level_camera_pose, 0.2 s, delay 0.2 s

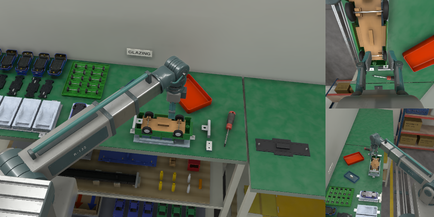R 102 1207 1074, 0 100 0, 9 0 100, 42. Base. Camera 1337, 4 74 67, 100 -5 0
R526802519500600500509500600042 B500500500

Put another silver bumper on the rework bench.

R498802516500600500509500600042
